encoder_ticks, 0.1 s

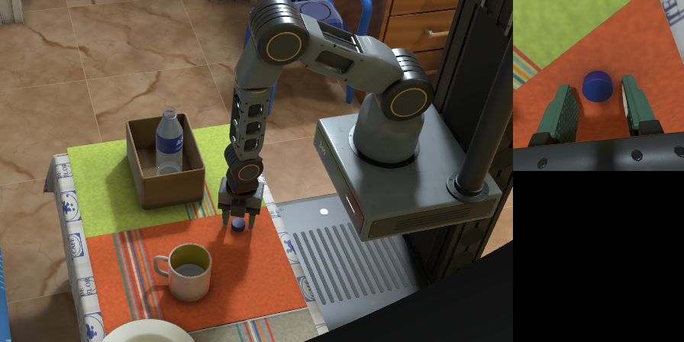R joints 5 54 125 -7 2 -63, 369 -27 464, -2 0 -100, -90 43 2, 47. Torso joints 269. Camera 807 1125 1897, -26 -64 -72, -95 29 8
2103,2661,3474,1972,2069,1331,47,269

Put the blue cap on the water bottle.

2105,2691,3451,2047,2073,1145,47,269
